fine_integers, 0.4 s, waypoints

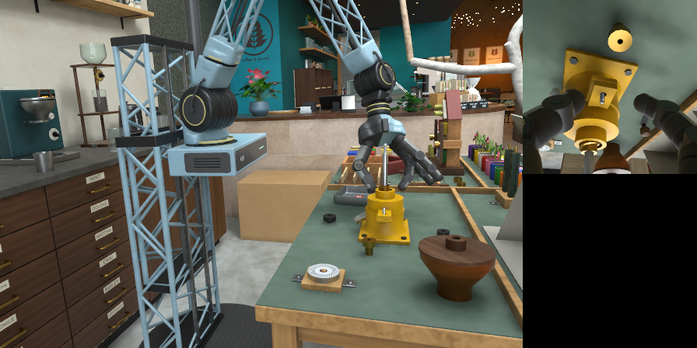R 575 -111 99, 11 -37 -92, 98 20 4, 51, tips 0 -38 176, 30 115 165, 0 36 178, -30 115 165. Camera 544 -1109 349, -28 94 -21, 96 27 -6
57496,-11075,9859,17775,21615,-3076,5090,0,-3827,17578,3034,11532,16476,0,3593,17792,-3034,11480,16515

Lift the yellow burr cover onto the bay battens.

56894,-18243,11464,19445,19117,-4922,8682,0,-5788,17581,3034,12456,15677,0,5504,17791,-3034,12447,15708
